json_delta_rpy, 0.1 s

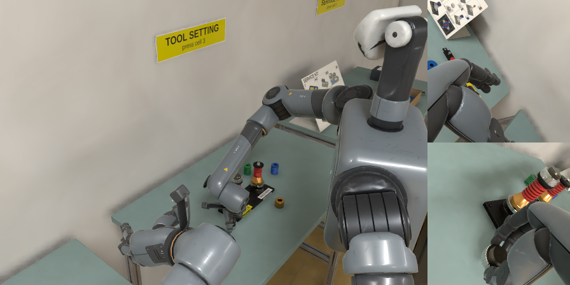R 415 -209 911, 0 0 -100, 20 -98 0, 29, tips 16 23 123, 25 69 125, 6 68 124, -13 41 57. L 444 259 1308, 32 -90 -30, -80 -43 43, 96, tips 17 13 122, 29 -106 123, 6 -107 125, -18 -107 121. Base. Camera 166 764 1807, 26 -83 -50, -95 -31 1

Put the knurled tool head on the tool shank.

{"right": {"position": {"x": -2.3, "y": -12.1, "z": 19.8}, "rotation": {"roll": 0.0, "pitch": -0.1, "yaw": -3.5}, "grip": 0.15}}
